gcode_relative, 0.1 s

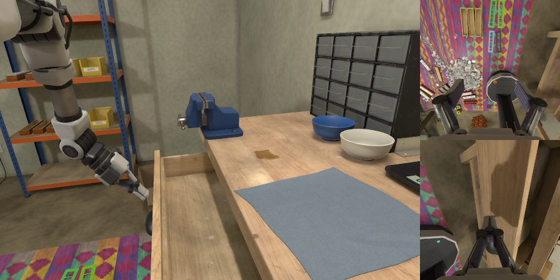R 571 -308 788, -1 -63 -78, 0 -78 63, 0. L 680 248 1000, 0 0 -100, 0 -100 0, 96. Camera -106 -397 1190, 92 -15 -36, -18 -98 -5

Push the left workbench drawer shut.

T1 G91 G1 X0.1 Y-8.6 Z-3.6 A-1.4 B0.2 C0.4 S0.8
